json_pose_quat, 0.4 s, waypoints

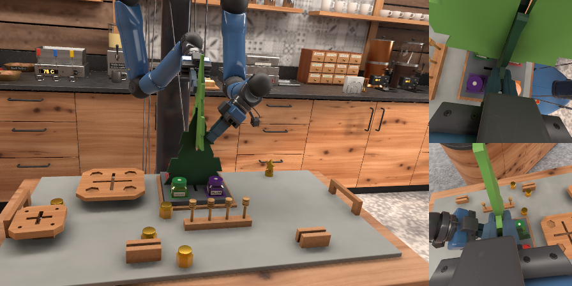R 514 4 357, 84 -1 -54, -1 -100 0, 12. L 542 48 208, 0 -65 -76, -100 0 0, 8. Base. Camera 1496 -185 541, -91 24 -34, 22 97 8
{"right": {"position": [0.514, 0.004, 0.357], "rotation": [0.005, 0.877, -0.005, 0.481], "gripper": 0.012}, "left": {"position": [0.542, 0.048, 0.208], "rotation": [0.244, 0.664, -0.665, 0.242], "gripper": 0.008}, "base": [0.000, 0.000, 0.000]}

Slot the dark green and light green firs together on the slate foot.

{"right": {"position": [0.514, 0.003, 0.351], "rotation": [0.005, 0.876, -0.004, 0.482], "gripper": 0.000}, "left": {"rotation": [0.245, 0.663, -0.664, 0.242], "gripper": 0.000}}
